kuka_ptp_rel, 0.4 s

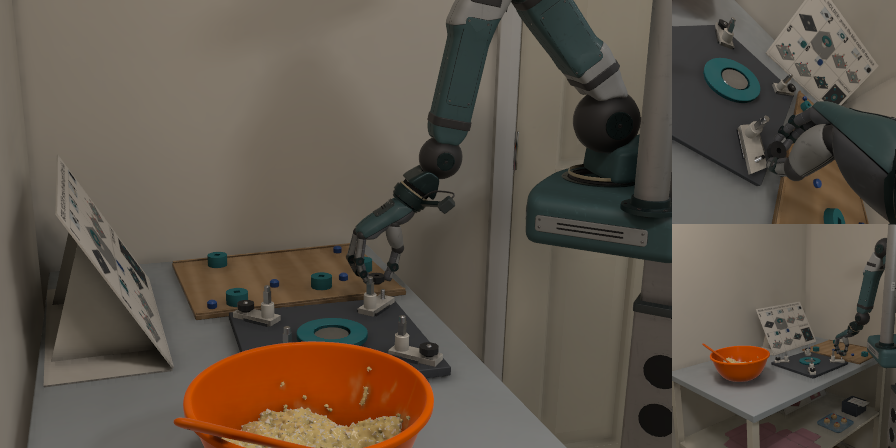R joints -38 28 140 -26 -1, 378 268 71, 1 0 -100, 78 62 1, 23, tips 16 26 124, 24 65 125, 7 64 125. Torso joints 712. Base. Camera -313 1590 606, 48 -83 -28, -86 -50 0

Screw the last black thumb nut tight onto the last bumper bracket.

PTP_REL {A1 -0.71, A2 -0.45, A3 1.32, A4 -0.62, A5 0.32}
GRIP(7.8)
